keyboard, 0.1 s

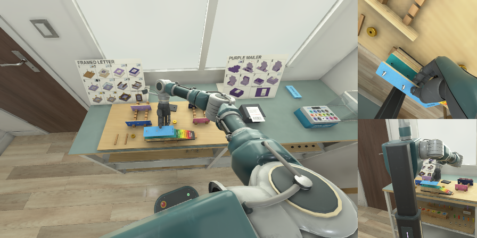R -104 583 340, 1 28 -96, -11 96 27, 0, tips 15 40 124, 21 55 126, 4 54 126, -12 53 122, -27 51 109. Base. Head -18 56. Camera 1467, 0 83 56, 100 0 0

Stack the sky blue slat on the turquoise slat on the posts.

> f3 i2
